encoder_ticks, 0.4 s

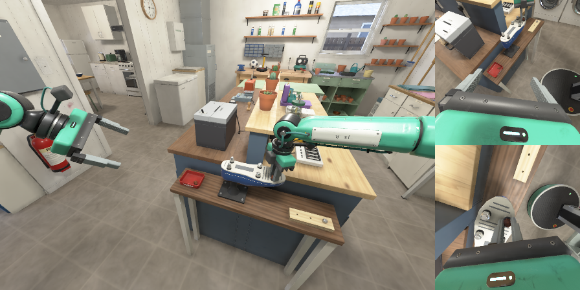R joints 110 35 -112 100 -76 77 133, 593 -159 189, 0 0 -100, -96 -29 0, 15. L joints 37 86 -9 124 118 -67 137, 469 324 373, 41 -64 -65, -91 -26 -32, 110. Torso joints 587. Base. Camera 142 11 618, 83 9 -55, 11 -99 0
3298,2445,772,3183,1185,2926,3563,15,2466,3022,1942,3457,3395,1282,3604,110,587,0,0,2048

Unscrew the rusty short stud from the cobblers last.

3290,2449,784,3183,1179,2935,3439,0,2466,3021,1942,3457,3395,1281,3605,110,587,0,0,2048
